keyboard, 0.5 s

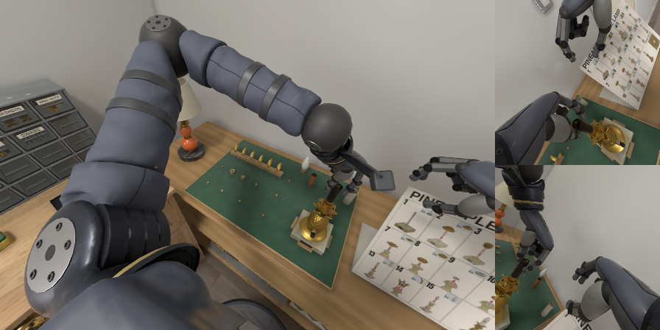R 358 284 211, -5 86 50, -9 -50 86, 39, tips 15 20 124, 24 74 125, 6 75 125, -10 40 66, -22 39 60. L 222 346 262, 0 100 1, -92 1 -40, 1, tips 1 -36 125, 30 -59 125, 7 -45 69, -10 -42 62, -22 -41 56. Base. Camera 611, 0 71 70, 100 0 0

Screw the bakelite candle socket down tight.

L> z7 thumb 17 3 -1 index -14 -2 -1
